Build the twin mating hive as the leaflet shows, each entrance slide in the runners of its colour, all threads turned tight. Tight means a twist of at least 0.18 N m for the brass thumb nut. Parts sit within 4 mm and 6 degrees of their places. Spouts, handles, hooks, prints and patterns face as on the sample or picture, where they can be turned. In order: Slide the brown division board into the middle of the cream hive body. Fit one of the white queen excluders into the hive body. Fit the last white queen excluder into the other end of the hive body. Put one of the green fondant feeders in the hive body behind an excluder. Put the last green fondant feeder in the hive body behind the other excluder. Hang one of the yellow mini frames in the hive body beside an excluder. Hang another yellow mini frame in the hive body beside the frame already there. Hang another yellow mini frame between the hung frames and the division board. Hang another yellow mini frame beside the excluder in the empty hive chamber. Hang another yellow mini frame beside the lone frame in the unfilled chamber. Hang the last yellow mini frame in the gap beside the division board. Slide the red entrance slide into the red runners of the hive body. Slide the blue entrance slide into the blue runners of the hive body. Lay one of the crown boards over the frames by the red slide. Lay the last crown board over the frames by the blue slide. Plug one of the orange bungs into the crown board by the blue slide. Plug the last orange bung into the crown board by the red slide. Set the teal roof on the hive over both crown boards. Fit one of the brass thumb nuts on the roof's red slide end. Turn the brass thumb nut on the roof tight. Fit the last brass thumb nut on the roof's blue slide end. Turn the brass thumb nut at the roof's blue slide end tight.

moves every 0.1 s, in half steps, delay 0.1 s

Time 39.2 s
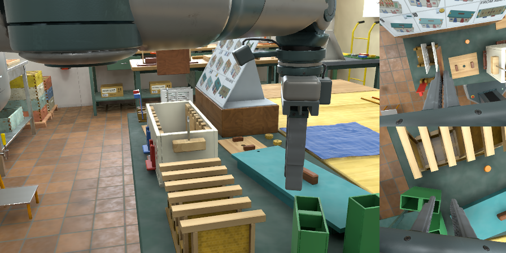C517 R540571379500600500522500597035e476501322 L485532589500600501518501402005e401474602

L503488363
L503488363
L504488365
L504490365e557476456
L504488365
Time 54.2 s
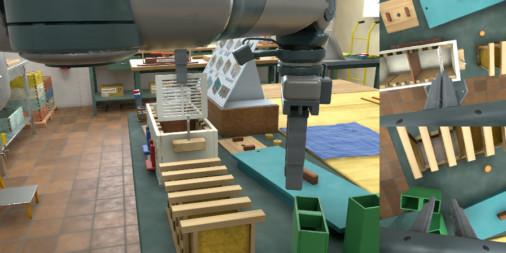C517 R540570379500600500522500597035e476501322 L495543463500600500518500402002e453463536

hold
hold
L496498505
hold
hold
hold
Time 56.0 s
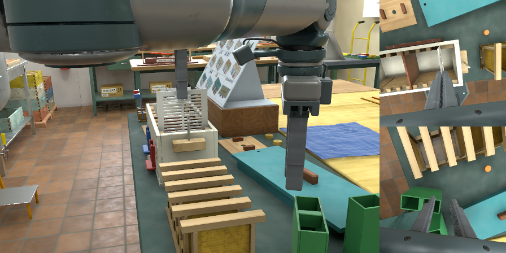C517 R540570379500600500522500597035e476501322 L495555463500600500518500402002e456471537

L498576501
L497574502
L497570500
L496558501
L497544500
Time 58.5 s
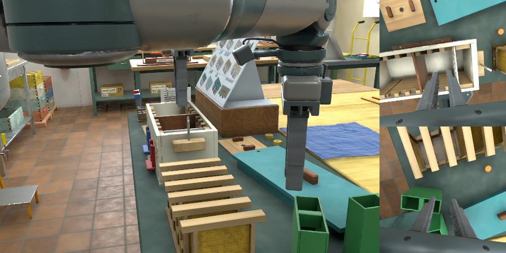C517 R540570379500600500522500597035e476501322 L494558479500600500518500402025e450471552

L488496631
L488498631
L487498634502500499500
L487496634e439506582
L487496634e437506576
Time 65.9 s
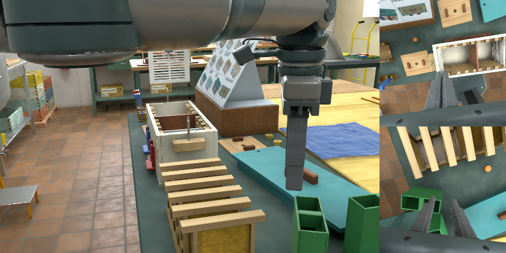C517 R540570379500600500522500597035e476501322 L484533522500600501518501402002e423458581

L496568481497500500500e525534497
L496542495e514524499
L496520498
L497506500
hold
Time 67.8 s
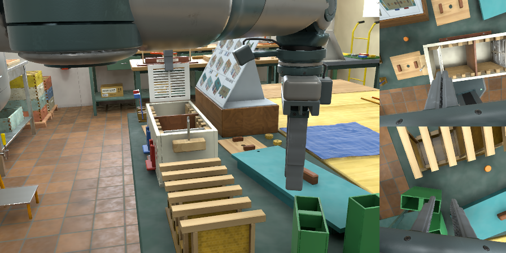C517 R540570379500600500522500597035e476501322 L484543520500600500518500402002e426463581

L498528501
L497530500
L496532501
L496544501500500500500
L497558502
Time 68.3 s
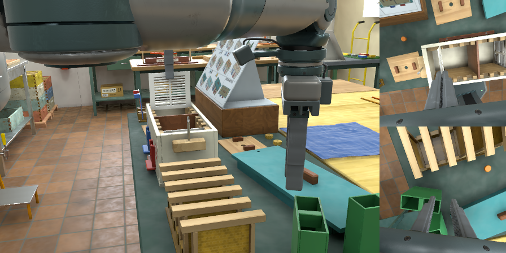C517 R540570379500600500522500597035e476501322 L485551520500600500518500402002e427467581

L496572501
L498580501e519542499
L498584501e519544499
L497582502e519544496
L497570502
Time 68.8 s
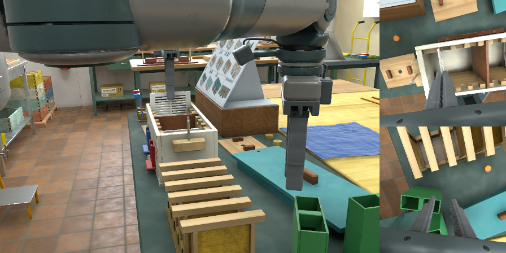C517 R540570379500600500522500597035e476501322 L485568520499600500518500402002e431476581

L496556501
L497538502
L497528500
hold
L498506501
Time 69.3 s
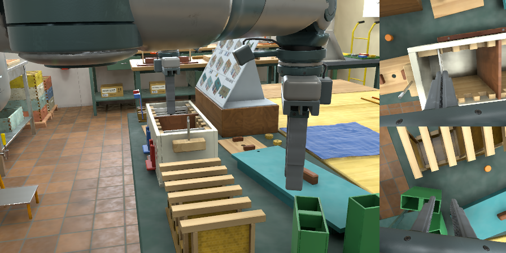C517 R540570379500600500522500597035e476501322 L484577519500600500518500402002e432481581

hold
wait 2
R500498493 L497500502500500500517
R501498482
R505496456
R509498438
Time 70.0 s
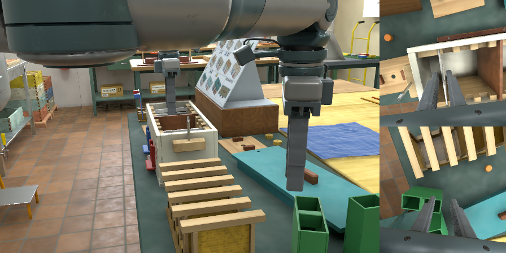C517 R541571377500600500522500597035e475501321 L484578520499600500518500402019e433481581

R509508431
R509522438
R505536459
R501542482 L498498501
R498538497
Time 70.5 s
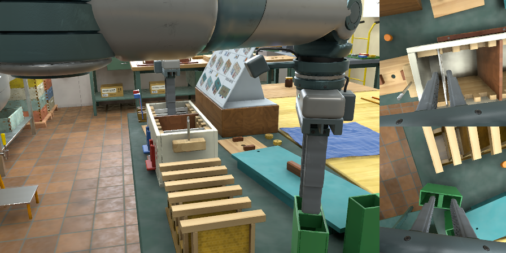C517 R543575365500600500523500597035e472503318 L484578520500600500518500402019e433481581

R497530502
R497518502
hold
hold
hold
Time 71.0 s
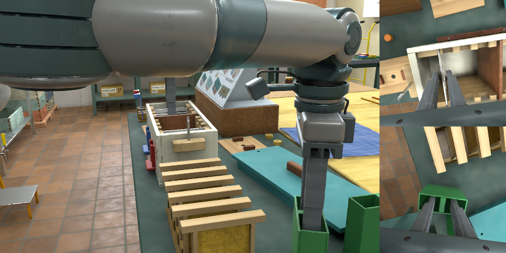C517 R543580365500600500522500597035e472504318 L484577520499600500518500402019e433481581

R497496500499500498473
hold
hold
R497496502500500500496
hold
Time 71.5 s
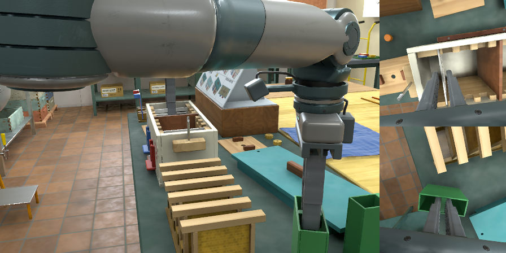C517 R543580365500600500522500597011e471504318 L484577520499600500518500402019e433481581

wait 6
R497494502
hold
hold
R498484501 L496486501
R498466501 L496468501
R497434502 L498442501
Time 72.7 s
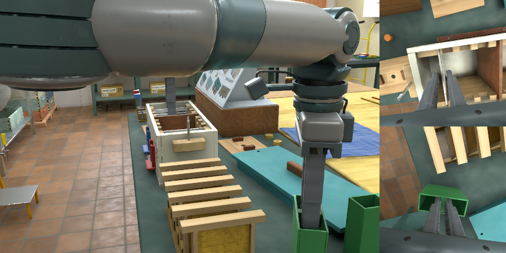C517 R543580365500600500522500597011e472504318 L484577520499600500518500402019e433481581

R495406506500502500500 L496420505
R492386526500506500500e512464513 L488404521
R489386548500510500500e522460523 L476398545
R484398582500514500500 L463420577
R477418604500518500500 L452448603
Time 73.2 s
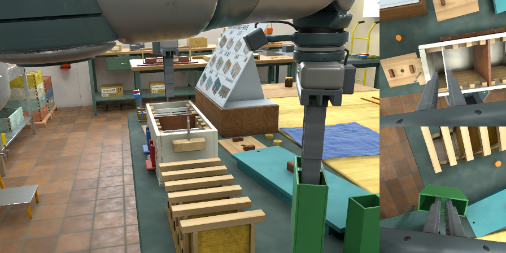C517 R542560370500600500526500597011e474497320 L483559524500600500518500402019e424471586

R475436621500522500500 L445476620e406498567
R474452626500524500500 L443492624500500500517
R474462629500526500500 L441500626
R472470630500526500500e553476575 L441504626
R470474631500526500500 L441504626
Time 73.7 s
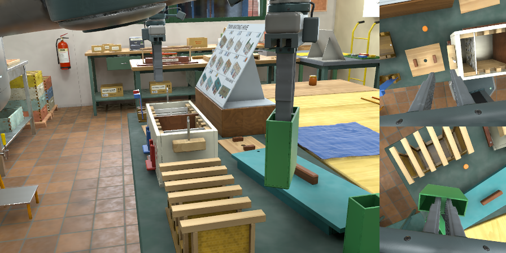C517 R537548396500600500542500591011e484492332 L472555549500600500518500402036e401473601

R469476633500526500500 L441506626e399524548
R466476632501526502500 L441506626
R465476631503526500500 L441506626
R462476627503526500500 L443506624
R460476627502526499500 L442506623502500499500
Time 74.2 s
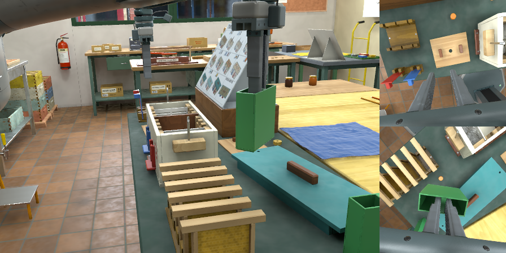C517 R532544421500600499558501582011e492488347 L461556574500600499518499402036e383478609

R458474628500526500500 L442506623e419526518
R455474628500526500500 L442506623
R454474626500526500500e526472605 L444512623
R452476623502526499500 L445522618
R448478621502526499500 L452544600
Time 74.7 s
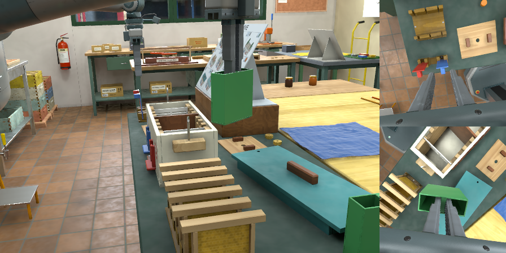C517 R522538452500600499574501567011e501482373 L448558604501600499518499402036e361486614

R445478620502526499500 L461562579
R442476620503526500500 L477564547
R441476618501524502500 L488550521
R437476614501524502500 L497526502
R433476612500526500500e489472616 L498510497
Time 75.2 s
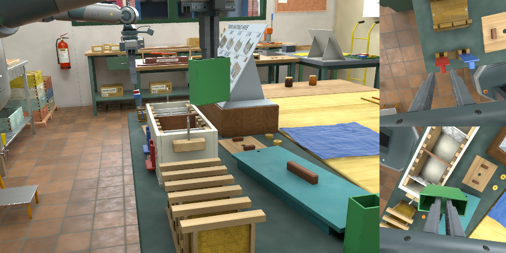C517 R510534479500600499585501552011e502477397 L441570617500600500518499402036e356491615

R431476611502526499500e482468613
R429476612502526499500
R429478612502526499500
R430482614502526499500
R432496613502524499500
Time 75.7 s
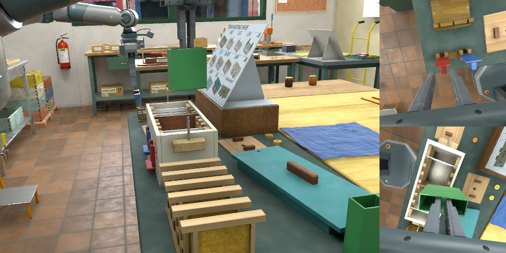C517 R495529504500600499594501534011e497471422 L441571617500600500518500402036e356491615

R433514607502524499500
R443544587502520499500
R458566564502516499500
R476568535
R490552513
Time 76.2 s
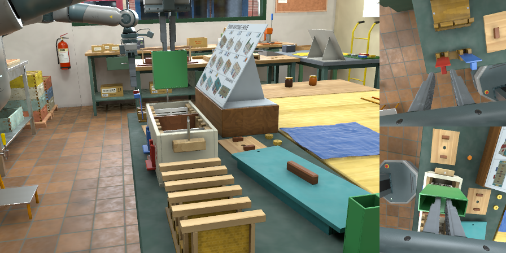C517 R484537524501600499598500519011e492475440 L441571617501600500518500402036e356491615

R497528500
hold
hold
hold
hold
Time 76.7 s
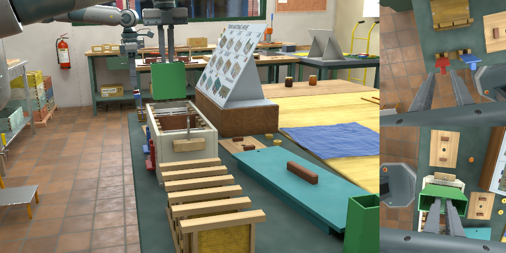C517 R483542525500600500598500518011e492477440 L441571617501600500518500402036e356491615

hold
hold
L499496496
R500498493 L501496492
hold
hold
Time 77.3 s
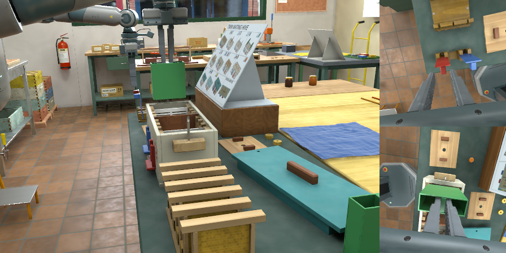C517 R483542525500600500598500519011e492477440 L442571617501600500518500402036e357491615

R499498496
hold
hold
R498504497
R500512497501502502500
R500522497
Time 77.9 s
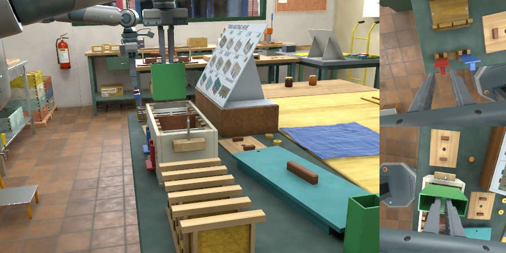C517 R483543525500600500598500519011e492477440 L442571617501600500518500402036e357491615

R500526497
R499526498
R499524498
R499528498
R498536497
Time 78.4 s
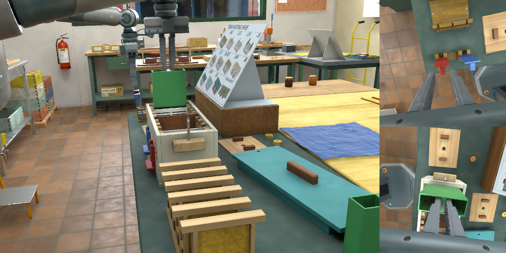C517 R483549525500600500598500518011e493481440 L442571617500600500518500402036e357491615

R498552497
R499564496
R499572496
R498574497
R498574497
